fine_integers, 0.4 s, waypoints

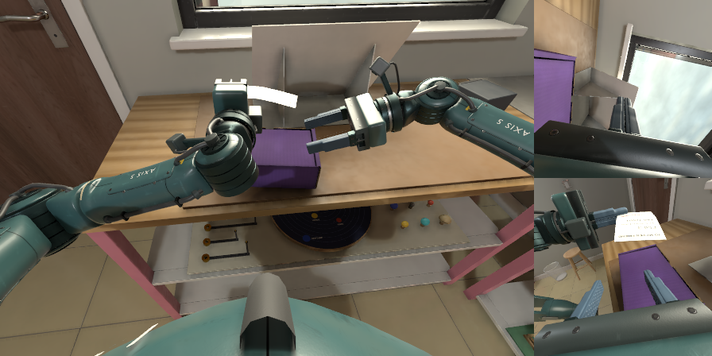R 497 -88 151, 5 93 -36, 100 -6 -2, 71. L 531 58 215, 100 5 -7, 7 -2 100, 0. Base. Head 0 46. Camera 110 0 426, 70 0 -72, 0 -100 0
49690,-8773,15068,-15341,-14250,-10303,7147,53127,5848,21486,12504,12872,12288,0,0,0,0,22,7984

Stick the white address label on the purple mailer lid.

53237,-6181,15058,-18119,-17065,-7477,1348,53356,5659,13162,12378,13322,13711,0,5,2,0,49,7956
